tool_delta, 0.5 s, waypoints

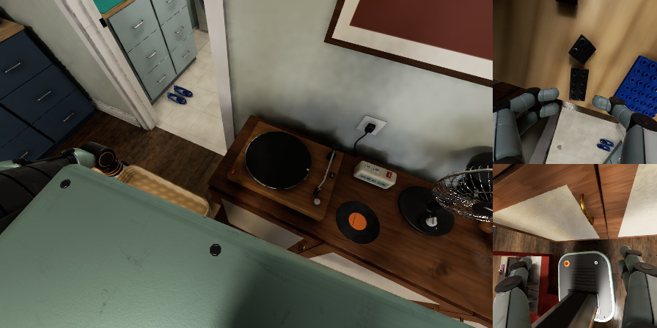R 208 904 -18, -14 81 57, 86 39 -34, 126, tips 0 -75 146, 12 74 147, -12 74 147. L -433 759 309, 4 100 -1, -98 4 18, 44, tips 0 33 134, 12 -29 130, -12 -29 130. Base. Camera 1645, 0 88 47, 100 0 0

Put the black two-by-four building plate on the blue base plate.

R500500500i500500500m500500500 L506502503497500506497t500497495i500500500m500500500 B500500500
